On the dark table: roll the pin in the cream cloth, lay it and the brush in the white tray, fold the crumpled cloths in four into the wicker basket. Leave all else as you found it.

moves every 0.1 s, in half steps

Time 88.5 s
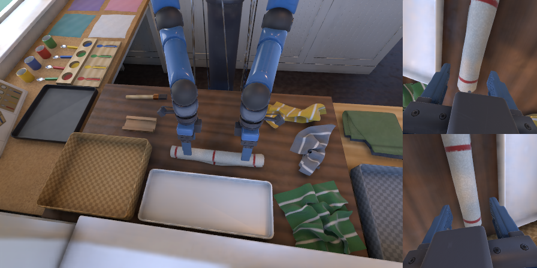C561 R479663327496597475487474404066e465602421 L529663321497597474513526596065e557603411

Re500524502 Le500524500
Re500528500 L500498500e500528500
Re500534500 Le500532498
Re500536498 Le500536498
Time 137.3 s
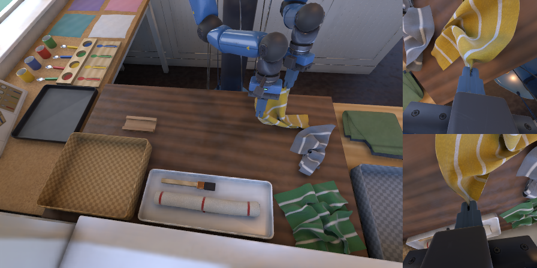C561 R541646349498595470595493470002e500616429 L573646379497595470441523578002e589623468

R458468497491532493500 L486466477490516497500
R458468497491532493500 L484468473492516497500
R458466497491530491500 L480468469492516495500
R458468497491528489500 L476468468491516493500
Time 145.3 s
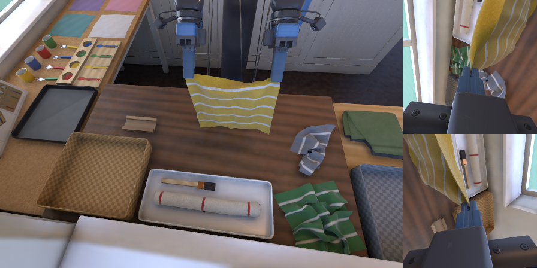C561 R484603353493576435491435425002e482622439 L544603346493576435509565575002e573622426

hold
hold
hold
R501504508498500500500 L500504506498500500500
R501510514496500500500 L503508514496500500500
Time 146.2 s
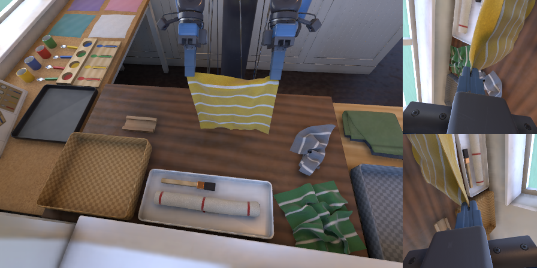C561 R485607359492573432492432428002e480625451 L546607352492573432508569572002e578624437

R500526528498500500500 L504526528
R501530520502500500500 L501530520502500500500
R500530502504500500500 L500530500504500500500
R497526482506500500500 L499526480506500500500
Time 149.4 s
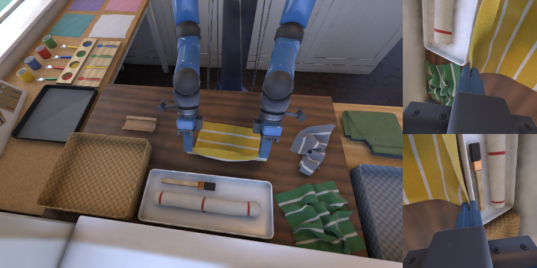C561 R479652318494586450490449414002e480618425 L541652310494586450510551586002e572617413

R500506494 L500506494
hold
hold
hold
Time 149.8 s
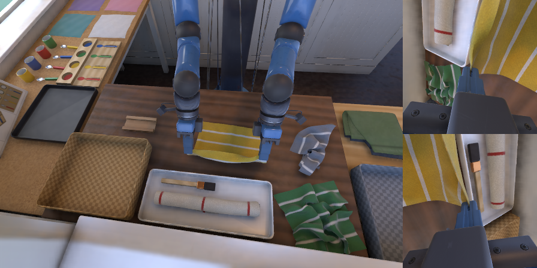C561 R479653317494586450490449414002e480617425 L541653310494586450509551586002e572617413

hold
R503502508 L502500506500502498500
R505504516500502498500 L505502512
R508504524 L507504518500502498500
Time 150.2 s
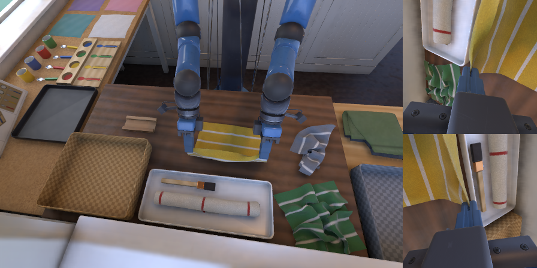C561 R480654319494586450489449415002e480618426 L541653311494586450511551585002e572618414

R510504529498502498500 L510506523498502498500
R512504533498504498500 L510504525496504498500
R512506533498504498500 L510506527
R510508531496502498500 L510508525498502498500
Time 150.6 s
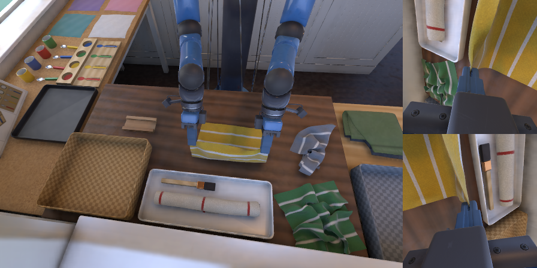C561 R483655326494585448487448416002e480621433 L543655317494585448513552584002e574620420

R508510530496502498500 L510510525496502498500
R510512529496502498500 L510512523496502498500
R510512531496502498500 L510512523496502498500
R510512529496502500500 L508512526496502498500
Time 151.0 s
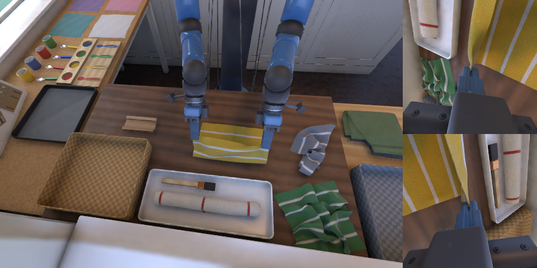C561 R485657333494583445485445418002e480623442 L546657322494584445515555582002e577622427

R510512529496502500500 L508512526494502500500
R510512529494502498500 L510512525494502500500
R510514529 L510512525496502498500
R510514529496502498500 L508514526496502498500
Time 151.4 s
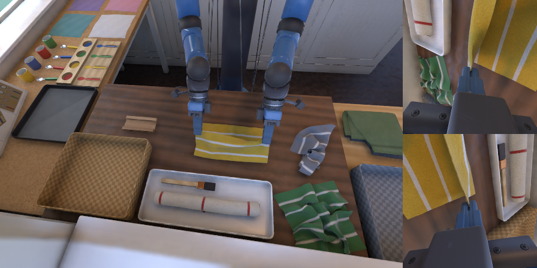C561 R487660339494582442484442420002e480625450 L547660328494581442516558580002e580624434

R508514530494502500500 L508514526496502500500
R508514530494500500500 L508516526494502500500
R510516529496500500500 L510516525
R508516528496502498500 L508516526496500498500
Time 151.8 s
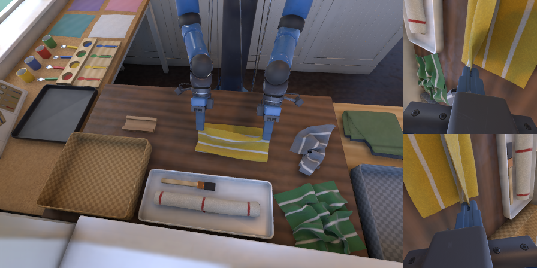C561 R489664345493579439483439422002e479625458 L549664333493579440517561578002e583625442

R508516528494502498500 L508516526494500498500
R508516528 L508516526494502500500
R508516528496500500500 L508516526496502500500
R508520526 L508520524
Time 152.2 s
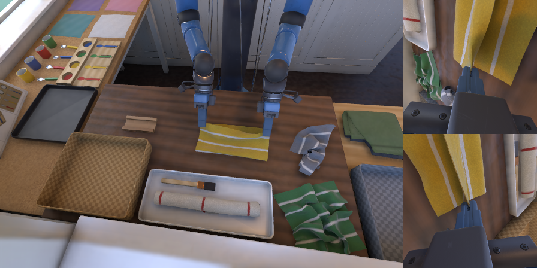C561 R490667351493577437482437425002e478625466 L551667339493577437518563575002e586625449

R508524524 L507524522498500500500
R505522518 L505520518
R503516512 L503514512
L500508506
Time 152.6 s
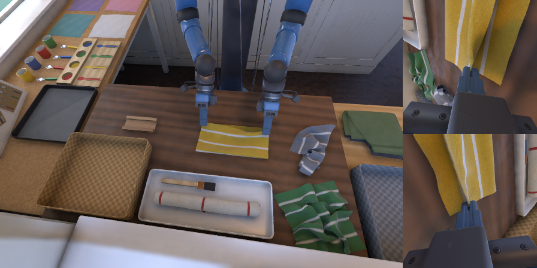C561 R491672355493577437482437425002e477625470 L552671342493577436518564575002e587625453

R500502502
hold
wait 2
R500500500 L502502504
R500504502500498502500 L503504508502498502500
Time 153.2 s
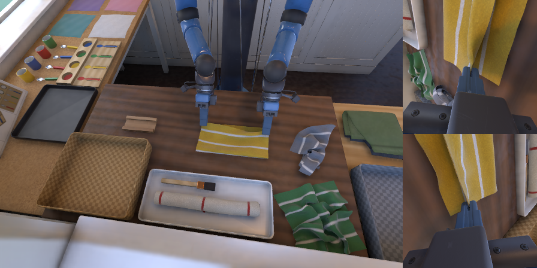C561 R491672355493577437483437425002e477625470 L552672343493577437518563575002e587625453

R502506502502496504500 L503506514502496504500
R504508504502496504500 L505508518502494504500
R504508504502496504500 L505510518502494504500
R502510504502496504500 L505508518504494504500
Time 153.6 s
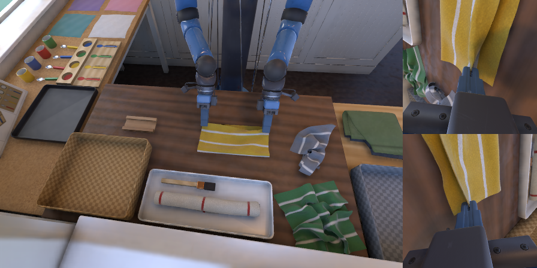C561 R492674356493578438487438423002e476625470 L553674346493578438512562577002e589625456

R502508502502496504500 L505506514504496504500
R502504502502496504500 L503506510
L502504506500498502500
hold
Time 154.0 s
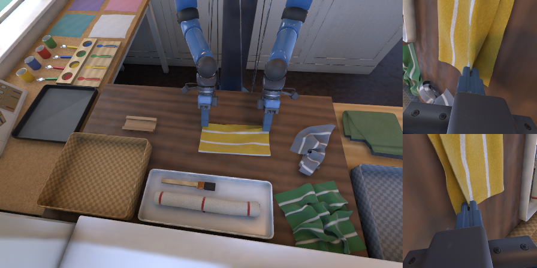C561 R492675356492579439490438422002e477625469 L554675348493579439510561578002e589625458

L500498500500500500500
hold
R498500500500500500511 L500500500500500500511
L500498500
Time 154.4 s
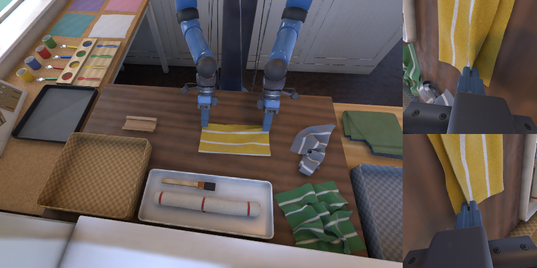C561 R492675356492579439490438422002e477625469 L554675348493579439510561578002e589625458

R500498500500500498521 L500498500500500498520
R500494506 L500494506
R501492514500500500521 L501492514500500500504
R503492520 L501492520
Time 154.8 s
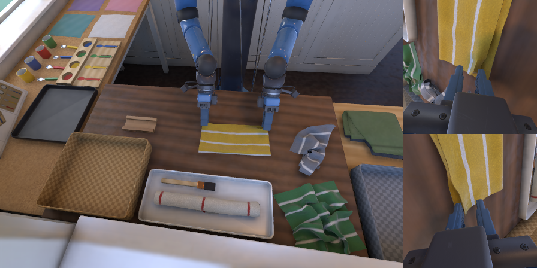C561 R492674358493579439490438422024e476625471 L554673350493579439510561578024e590625459

R503490520 L503492520
R501490518 L503490518
R501492518 L503490518
R501490518 L501488516
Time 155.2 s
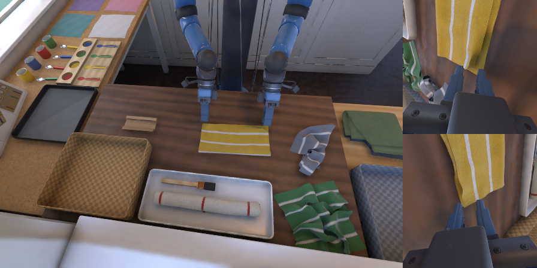C561 R493672362493579439490438422024e475625474 L554671354493579439510561578024e592624462

R501488516502500500504 L503488516502502500503
R499484512506500500500 L505486512504502500500
R497482508506500500500 L507482508506500500504
R494482504506500498500 L506480504508500499500
